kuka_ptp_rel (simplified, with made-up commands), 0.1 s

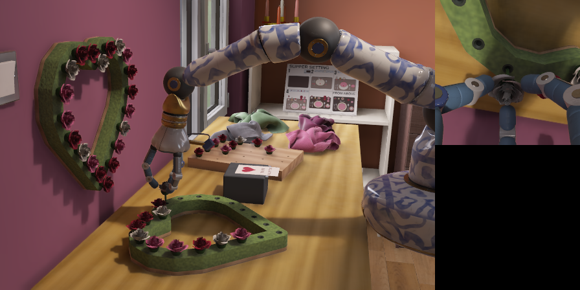R joints -17 58 -20 60 21 57 -78, 697 76 88, 14 3 -99, 27 96 6, 31, tips 0 -24 146, 21 12 146, -20 12 146. Torso joints 532. Base. Camera 305 1253 529, 21 -94 -27, -97 -22 1

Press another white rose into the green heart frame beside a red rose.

PTP_REL {A1 0.09, A2 0.32, A3 0.14, A4 0.04, A5 0.02, A6 -0.38, A7 -0.05}
GRIP(16.1)
